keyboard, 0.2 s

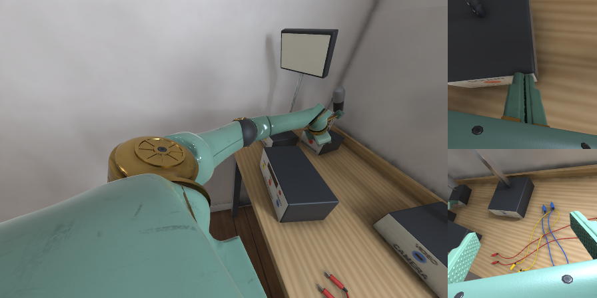R 392 88 -280, 53 55 65, 60 30 -74, 110. L 440 413 557, 53 78 32, 11 31 -94, 0. Base. Head 68 39. Camera 493, 0 63 77, 100 0 0

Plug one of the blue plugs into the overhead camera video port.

L> a2 s1 z5
